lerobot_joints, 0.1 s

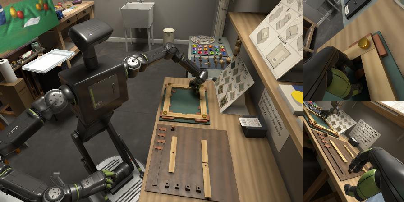R joints 41 76 -58 105 147 -52 -89, 383 -221 152, 8 50 -86, 14 85 51, 36, tips 15 22 124, 24 72 125, 6 72 125, -10 40 66, -22 39 59. L joints 62 93 -103 71 73 -75 125, 163 735 27, -6 -6 -100, 75 -66 0, 19, tips 15 -23 124, 16 -70 125, 7 -44 70, -9 -41 62, -22 -40 57. Torso joints 443. Base. Camera 840 -385 926, -57 54 -61, 70 71 -3
{"right_j1.pos": 40.6, "right_j2.pos": 76.4, "right_j3.pos": -58.2, "right_j4.pos": 105.2, "right_j5.pos": 146.9, "right_j6.pos": -51.7, "right_j7.pos": -89.0, "right_grip.pos": 37, "right_thumb_x.pos": 15.1, "right_thumb_y.pos": 21.6, "right_thumb_z.pos": 124.0, "right_index_x.pos": 23.7, "right_index_y.pos": 72.5, "right_index_z.pos": 125.1, "right_middle_x.pos": 6.0, "right_middle_y.pos": 72.2, "right_middle_z.pos": 125.2, "right_ring_x.pos": -10.0, "right_ring_y.pos": 40.2, "right_ring_z.pos": 65.7, "right_little_x.pos": -21.7, "right_little_y.pos": 38.9, "right_little_z.pos": 59.3, "left_j1.pos": 62.2, "left_j2.pos": 92.8, "left_j3.pos": -102.7, "left_j4.pos": 70.6, "left_j5.pos": 72.9, "left_j6.pos": -74.6, "left_j7.pos": 124.6, "left_grip.pos": 19, "left_thumb_x.pos": 15.2, "left_thumb_y.pos": -23.1, "left_thumb_z.pos": 124.0, "left_index_x.pos": 15.6, "left_index_y.pos": -69.8, "left_index_z.pos": 125.0, "left_middle_x.pos": 6.8, "left_middle_y.pos": -43.7, "left_middle_z.pos": 70.2, "left_ring_x.pos": -9.5, "left_ring_y.pos": -40.8, "left_ring_z.pos": 62.3, "left_little_x.pos": -21.6, "left_little_y.pos": -39.8, "left_little_z.pos": 57.0, "t1.pos": 442.9, "forward.pos": 0.0, "left.pos": 0.0, "turn_left.pos": 0.0}

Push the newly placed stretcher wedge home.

{"right_j1.pos": 40.6, "right_j2.pos": 76.5, "right_j3.pos": -58.2, "right_j4.pos": 105.3, "right_j5.pos": 146.9, "right_j6.pos": -51.7, "right_j7.pos": -89.0, "right_grip.pos": 37, "right_thumb_x.pos": 15.0, "right_thumb_y.pos": 21.7, "right_thumb_z.pos": 124.0, "right_index_x.pos": 23.7, "right_index_y.pos": 72.7, "right_index_z.pos": 125.1, "right_middle_x.pos": 6.0, "right_middle_y.pos": 72.9, "right_middle_z.pos": 125.2, "right_ring_x.pos": -10.0, "right_ring_y.pos": 40.3, "right_ring_z.pos": 65.8, "right_little_x.pos": -21.4, "right_little_y.pos": 38.9, "right_little_z.pos": 59.4, "left_j1.pos": 61.4, "left_j2.pos": 96.0, "left_j3.pos": -103.0, "left_j4.pos": 78.4, "left_j5.pos": 69.4, "left_j6.pos": -72.2, "left_j7.pos": 132.4, "left_grip.pos": 25, "left_thumb_x.pos": 14.9, "left_thumb_y.pos": -20.0, "left_thumb_z.pos": 123.8, "left_index_x.pos": 14.6, "left_index_y.pos": -73.8, "left_index_z.pos": 125.0, "left_middle_x.pos": 5.8, "left_middle_y.pos": -43.7, "left_middle_z.pos": 74.2, "left_ring_x.pos": -9.5, "left_ring_y.pos": -40.1, "left_ring_z.pos": 64.9, "left_little_x.pos": -21.5, "left_little_y.pos": -39.1, "left_little_z.pos": 58.4, "t1.pos": 442.8, "forward.pos": 0.0, "left.pos": -0.1, "turn_left.pos": 0.0}
